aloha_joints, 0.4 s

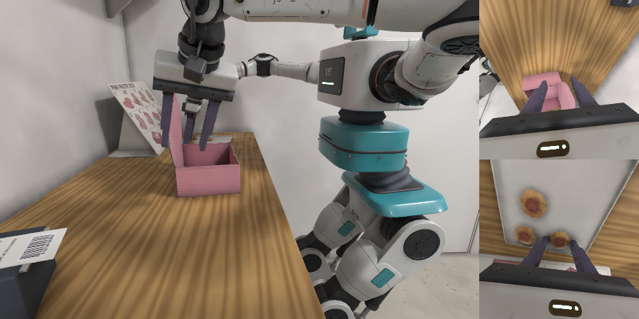R joints 103 42 -116 69 -80 65 -154, 629 -335 19, 24 0 -97, 1 100 0, 61. L joints 125 65 -116 93 121 -70 -56, 522 293 166, 27 -43 -86, 96 23 18, 62. Torso joints 275. Base. Camera 422 812 290, -2 -95 -30, -100 2 -1
[2.183, 1.135, -2.026, 1.629, 2.112, -1.218, -0.971, 0.48, 1.804, 0.728, -2.024, 1.203, -1.403, 1.141, -2.693, 0.48, 0.275, 0.000, 0.000, 0.000]

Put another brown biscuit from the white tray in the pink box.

[2.183, 1.135, -2.026, 1.628, 2.112, -1.219, -0.972, 0.48, 1.803, 0.728, -2.024, 1.204, -1.403, 1.141, -2.693, 0.43, 0.275, 0.000, 0.000, 0.000]
